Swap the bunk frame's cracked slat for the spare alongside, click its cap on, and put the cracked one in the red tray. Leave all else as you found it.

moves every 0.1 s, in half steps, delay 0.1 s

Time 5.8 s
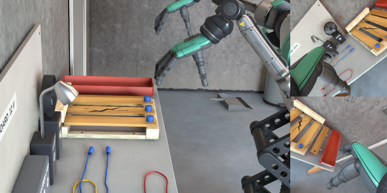C523 R532603648501600500401501510096t515488623i521606624m504606625r487607622l472604602e589580721 L530601524500600500600500491096t515512623i521394624m504394625r487393622l472396602e609609490

hold
B502501501
B509503504
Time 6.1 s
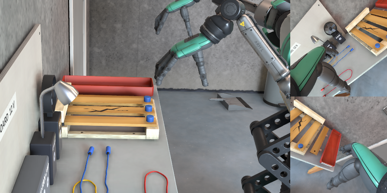C523 R532603648501600500400501510096t515488623i521606624m504606625r487607622l472604602e589580721 L530601524500600500600500491096t515512623i521394624m504394625r487393622l472396602e609609490

B518506508
B526508511
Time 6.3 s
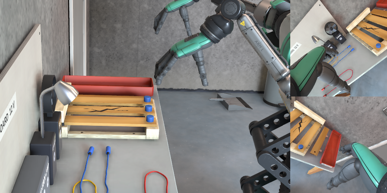C523 R530602647500600500400500509096t515488623i521606624m504606625r487607622l472604602e587580720 L529600523500600500600500492096t515512623i521394624m504394625r487393622l472396602e608609490

B531510514
R496502499 L496502499 B534511515
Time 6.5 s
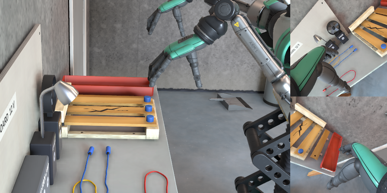C523 R523602643500600500400500507096t515488623i521606624m504606625r487607622l472604602e580580718 L524601519500600500600500494096t515512623i521394624m504394625r487393622l472396602e605609488

B535512516
B533511515
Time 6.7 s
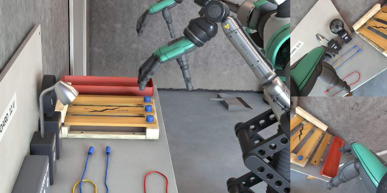C523 R514603639501600500400501505096t515488623i521606624m504606625r487607622l472604602e570581714 L518601515500600500600500496096t515512623i521394624m504394625r487393622l472396602e600609485

B528509513
B521507510
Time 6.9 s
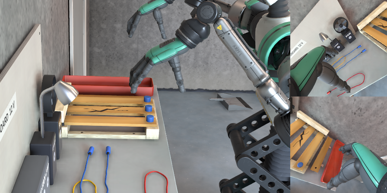C523 R506603634501600501400501503096t515488623i521606624m504606625r487607622l472604602e560580711 L513601510500600500600500498096t515512623i521394624m504394625r487393622l472396602e596609482

B514505506
hold
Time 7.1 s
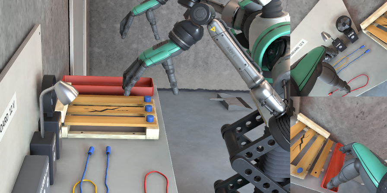C523 R501603631501600501400501501096t515488623i521606624m504606625r487607622l472604602e553580708 L510601507501600500600499500096t515512623i521394624m504394625r487393622l472396602e593609480

hold
hold
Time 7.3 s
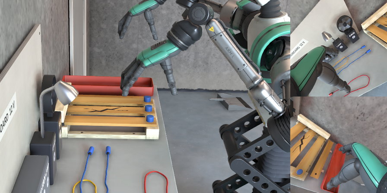C523 R501603630501600501400501501096t515488623i521606624m504606625r487607622l472604602e551580707 L509601506501600500600499500096t515512623i521394624m504394625r487393622l472396602e591609480

hold
hold
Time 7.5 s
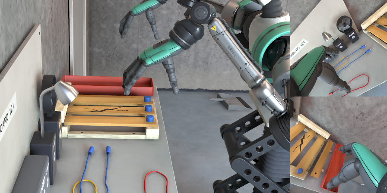C523 R502602631500600500400500501096t515488623i521606624m504606625r487607622l472604602e551580707 L510601507500600500600500500096t515512623i521394624m504394625r487393622l472396602e592609480

hold
hold
